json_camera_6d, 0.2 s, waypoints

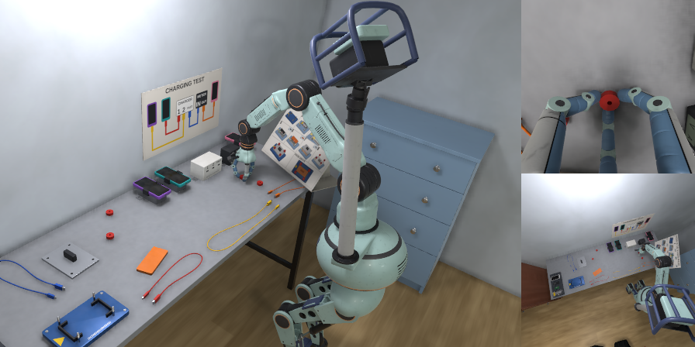R -77 13 2020, -11 85 51, -18 -53 83, 24, tips 0 -20 147, 21 12 147, -14 8 147. Base. Camera 1072, 11 -85 -51
{"arm": {"position": [-0.077, 0.013, 2.020], "rotation": [-0.977, -0.003, -0.213, -0.179, -0.526, 0.831], "gripper": 0.024, "thumb": [0.000, -0.020, 0.147], "index": [0.021, 0.012, 0.147], "middle": [-0.014, 0.008, 0.147]}, "base": [0.000, 0.000, 0.000]}

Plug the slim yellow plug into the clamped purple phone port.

{"arm": {"position": [-0.077, 0.013, 2.020], "rotation": [-0.977, -0.003, -0.213, -0.179, -0.526, 0.831], "gripper": 0.007, "thumb": [0.000, -0.011, 0.144], "index": [0.010, 0.006, 0.142], "middle": [-0.007, 0.004, 0.143]}, "base": [0.000, 0.000, 0.000]}
